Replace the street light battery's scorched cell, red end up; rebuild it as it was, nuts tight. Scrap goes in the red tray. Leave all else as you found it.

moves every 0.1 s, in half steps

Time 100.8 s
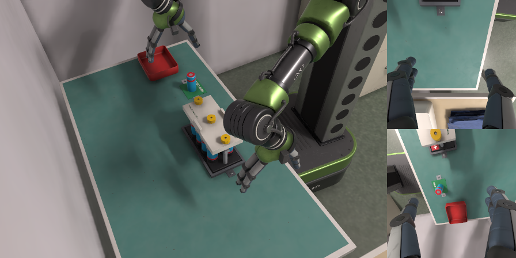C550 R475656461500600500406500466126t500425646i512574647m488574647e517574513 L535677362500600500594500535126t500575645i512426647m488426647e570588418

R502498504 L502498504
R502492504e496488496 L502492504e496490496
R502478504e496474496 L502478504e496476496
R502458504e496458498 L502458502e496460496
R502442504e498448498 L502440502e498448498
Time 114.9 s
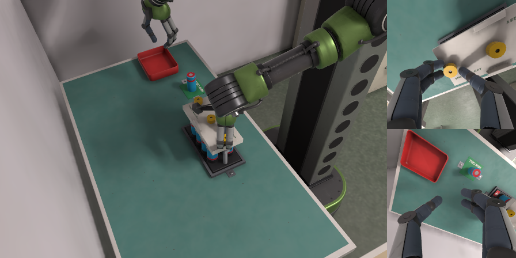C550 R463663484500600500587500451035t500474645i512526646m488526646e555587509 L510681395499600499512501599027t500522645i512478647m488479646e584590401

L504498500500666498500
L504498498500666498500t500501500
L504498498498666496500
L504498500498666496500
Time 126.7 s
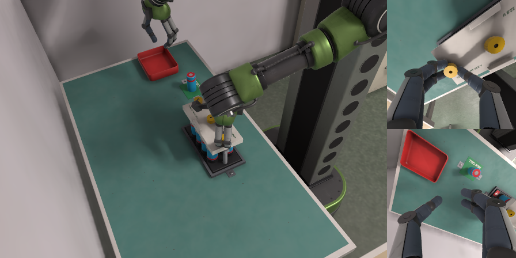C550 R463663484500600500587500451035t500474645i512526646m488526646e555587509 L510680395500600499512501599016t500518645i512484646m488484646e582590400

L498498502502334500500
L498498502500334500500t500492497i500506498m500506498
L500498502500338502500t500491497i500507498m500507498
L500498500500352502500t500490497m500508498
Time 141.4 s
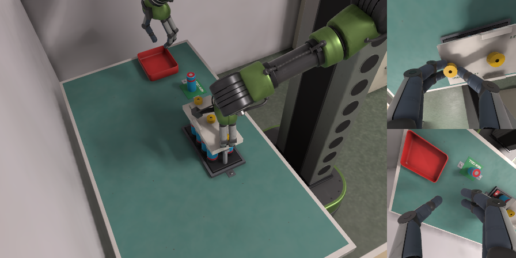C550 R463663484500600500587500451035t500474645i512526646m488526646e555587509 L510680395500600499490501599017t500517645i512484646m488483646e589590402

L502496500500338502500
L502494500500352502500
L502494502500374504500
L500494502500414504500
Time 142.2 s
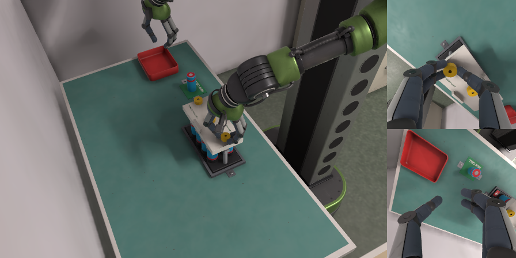C550 R463663484500600500587500451035t500474645i512526646m488526646e555587509 L509679395500600500406500533017t500517645i512483646m488483646e603587404

hold
L502484500
L504470498500502500500
L512462490500512500500
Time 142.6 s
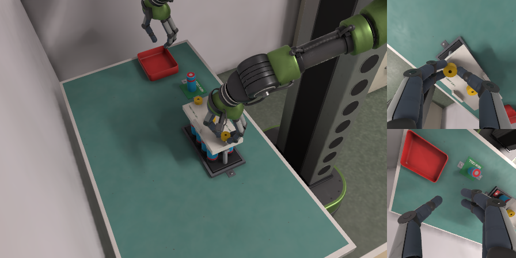C550 R463663484500600500587500451035t500474645i512526646m488526646e555587509 L510677395500600500406500533017t500517645i512483646m488483646e604587405

L522466480500526500500
L541478461500550498500
L557488445500574500500
L575494425500600500500
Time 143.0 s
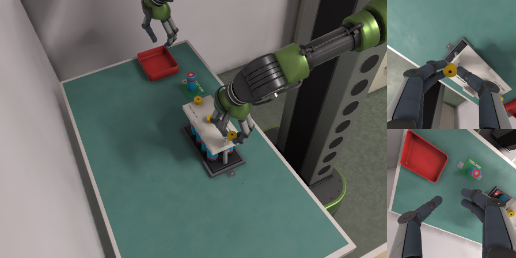C550 R463663484500600500587500451035t500474645i512526646m488526646e555587509 L513673391501600500412501547017t500517645i512483646m488483646e605587409

L587498413500620502500
L596498403502634502500
L600498398500640500500
L604498398496644502500
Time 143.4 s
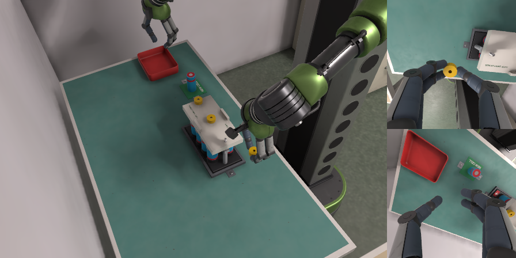C550 R463663484500600500587500451035t500474645i512526646m488526646e555587509 L528673376499600499464501593017t500517645i512483646m488483646e596588413

L606498398490644502500
L606502400486644502500
L603510406486642496500
L591528415492642490500
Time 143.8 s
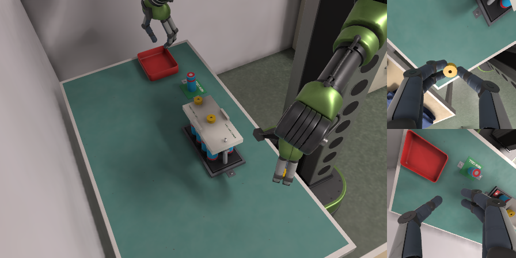C550 R463663484500600500587500451035t500474645i512526646m488526646e555587509 L542673362494600495530507595017t500517645i512483646m488483646e590589412

L577552429500642484500
L555586447504644482500
L537614463506642484500
L520628478504634488500
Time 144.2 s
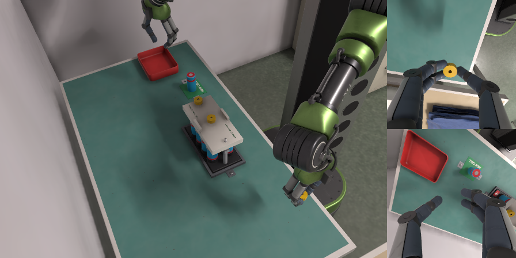C550 R463663484500600500587500451035t500474645i512526646m488526646e555587509 L554685351497600499591503541017t500517645i512483646m488483646e585590406

L510628490500620494500
L504612496498594498500
L502592500498568500500
L500568502498542500500
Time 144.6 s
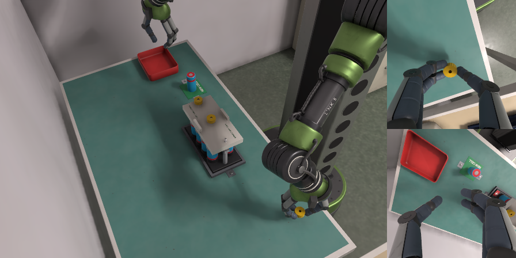C550 R463663484500600500587500451035t500474645i512526646m488526646e555587509 L555703349500600501599500487017t500517645i512483646m488483646e581590399

L500548502
L500530500
L500518500
hold
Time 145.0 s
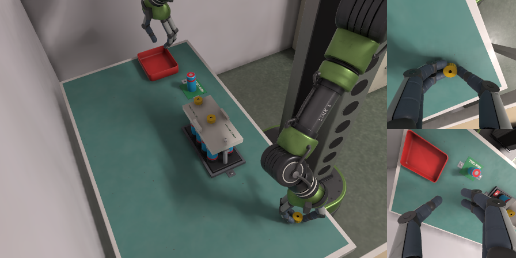C550 R463663484500600500587500451035t500474645i512526646m488526646e555587509 L555710349500600500598500478017t500517645i512483646m488483646e577590396

hold
hold
hold
L500500500
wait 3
Lt500493498
Lt500497499i500503499m500502499
Lt500501500i500499500m500499500
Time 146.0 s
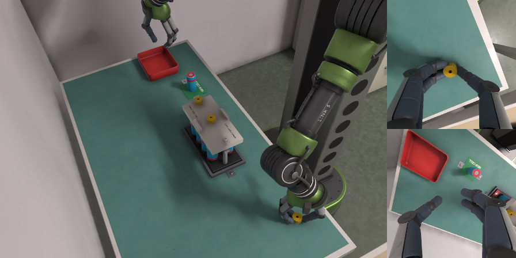C550 R463663484500600500587500451035t500474645i512526646m488526646e555587509 L555710349500600500597500478017t500517645i512483646m488483646e577590395

Lt500502500i500498500m500498500
Lt500503500i500497500m500497500
Lt500504500i500496500m500496500
Lt500507500i500494500m500494500
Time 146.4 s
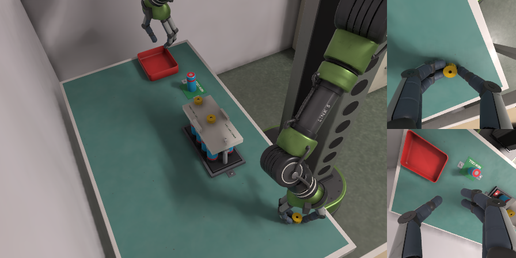C550 R463663484500600500587500451035t500474645i512526646m488526646e555587509 L555710349500600500598500478022t500519645i512480646m488479646e577590395

Lt500508501i500493501m500496501
Lt500508501i500493501
Lt500506501
L502500502t500505500i500496500
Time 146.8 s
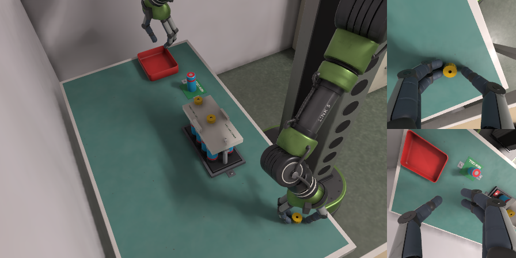C550 R463663484500600500587500451035t500474645i512526646m488526646e555587509 L555710349500600500598500478035t500528645i512474646m488476646e577590396

L502488502t500503500m500499500
L502470502500504500500t500503500i500497500
L502440500500520500500t500495499i500504499m500503499
L500410500500542500500t500490498i500508499m500506499
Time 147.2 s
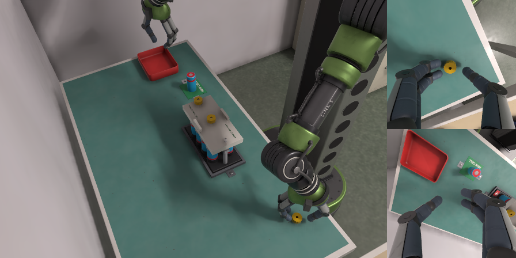C550 R463663484500600500587500451035t500474645i512526646m488526646e555587509 L555705349500600500596500473036t500528645i512473646m488477646e580590399

L500378504500570500500t500497500i500503500m500499500
L498354508500594500500t500498500i500502500m500501500
L486352524500614500500t500503501i500498501m500496501
L467364542498628500500
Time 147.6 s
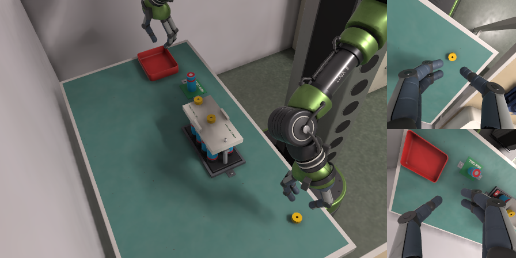C550 R463663484500600500587500451035t500474645i512526646m488526646e555587509 L554687350500600501578501438031t500525645i512476646m488477646e594588413

L441400571498636500500
L418434597498642502500
L400466618500644502500
L390484630502644502500
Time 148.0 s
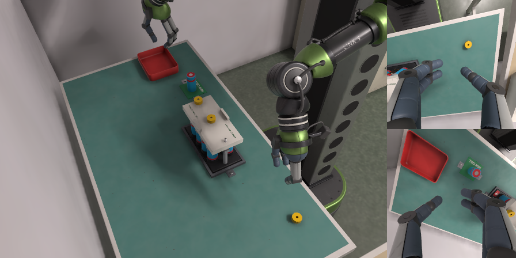C550 R463663484500600500587500451035t500474645i512526646m488526646e555587509 L541673365501600500507499400034t500526645i512475647m488475647e611584415

L386494636502642502500
L386500640502640502500
L384500642502640502500
L384502644502640502500
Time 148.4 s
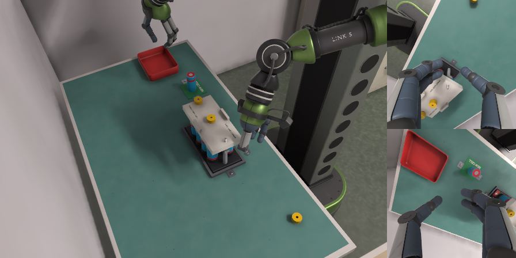C550 R463663484500600500587500451035t500474645i512526646m488526646e555587509 L524673386501600499438500422034t500526645i512475647m488475647e615584401

L386500640502638502500
L390500634502634502500
L402500619502618502500
L416500599502600502500
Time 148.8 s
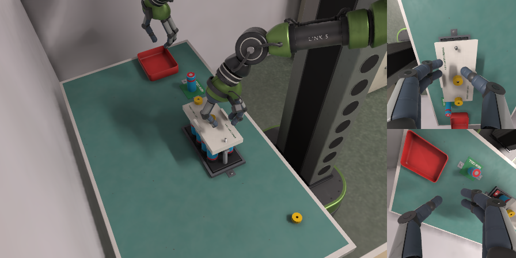C550 R463663484500600500587500451035t500474645i512526646m488526646e555587509 L509673404501600499404501472034t500526645i512475647m488475647e605587396

L439514573502572502500
L459528547502548502500
L478538528
L490538514
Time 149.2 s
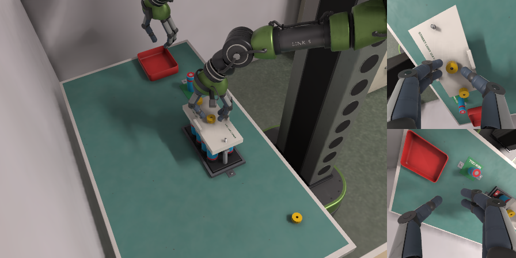C550 R463663484500600500587500451035t500474645i512526646m488526646e555587509 L501676413500600499400500504034t500526645i512475647m488475647e597589397

L498530506
L500522502502502500500
hold
hold
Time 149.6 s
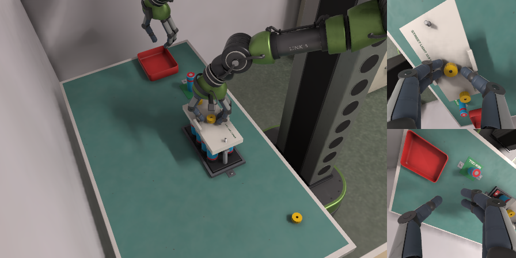C550 R463663484500600500587500451035t500474645i512526646m488526646e555587509 L501681414500600500400500506034t500526645i512475647m488475647e595589397

hold
hold
Lt500498500i500503500m500503500
L502500502500498500500t500490500i500505500m500510500
L502500502500496500500t500490500i500505500m500505500
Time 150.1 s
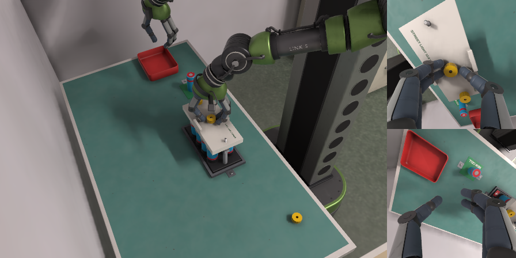C550 R463663484500600500587500451035t500474645i512526646m488526646e555587509 L501681414500600500400500506025t500521645i512478647m488480647e595589397

L502500502500494500500t500496500i500505500m500505500
L500500500500490502500t500501500i500505500m500504500
L502500500500484500500i500505500
L502500500500466500500t500494499i500503499m500504499
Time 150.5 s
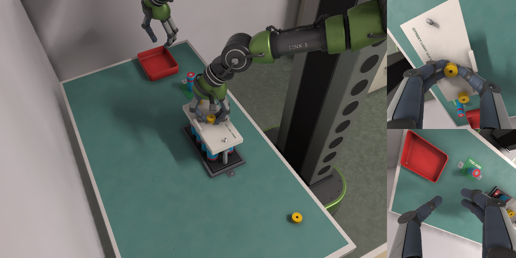C550 R463663484500600500587500451035t500474645i512526646m488526646e555587509 L501681414500600500400500501021t500520645i512482647m488483647e595589397

L502500500500444500500t500487496i500507497m500508497
L502500500500416500500t500483494i500510496m500510496
L502500498498394500500t500485494i500510496m500510496
L502500498498372500500t500485494i500510496m500510496
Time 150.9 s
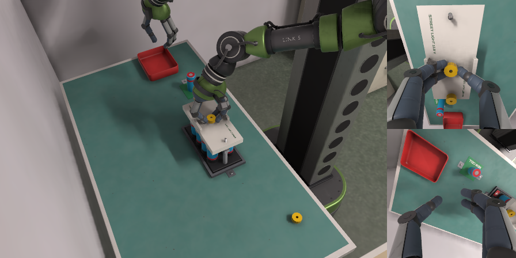C550 R463663484500600500587500451035t500474645i512526646m488526646e555587509 L501681414501600501409501458016t500518645i512484646m488485646e592589397

L502498498498356502500
L504498498498344502500
L504498498498338502500
L504498500498336500500
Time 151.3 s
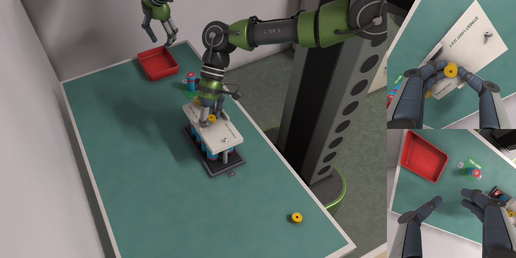C550 R463663484500600500587500451035t500474645i512526646m488526646e555587509 L501681413499600501457501410016t500517645i512484646m488485646e582590400

L504498500498336498500
L504498500498338496500
L504498502500338496500
L504498502500338496500
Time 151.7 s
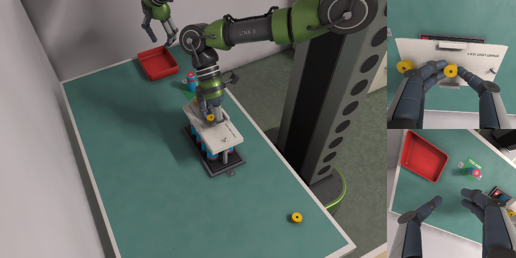C550 R463663484500600500587500451035t500474645i512526646m488526646e555587509 L501681413499600501541501409016t500517645i512484646m488485646e569589404

L504498502500338498500
L504498502500338498500
L504498504502338498500
L502498504502336498500
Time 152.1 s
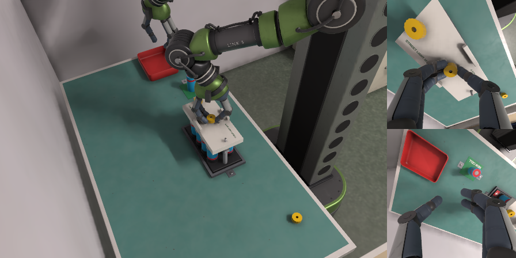C550 R463663484500600500587500451035t500474645i512526646m488526646e555587509 L501681414498600500598501483016t500517645i512484646m488485646e562588404

L502498504502336498500
L502498504502338498500
L502498504502338498500
L500498502502338498500
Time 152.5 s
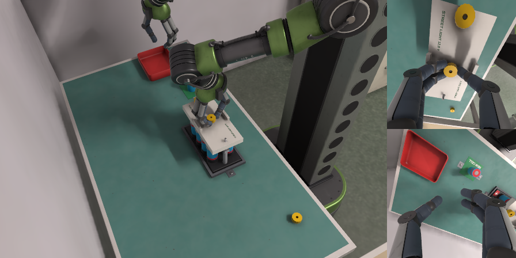C550 R463663484500600500587500451035t500474645i512526646m488526646e555587509 L501681414499600499577501564016t500517645i512484646m488485646e565589401

L500498502502338500500
L500498502502338500500
L500498502502338500500
L500498502502338500500
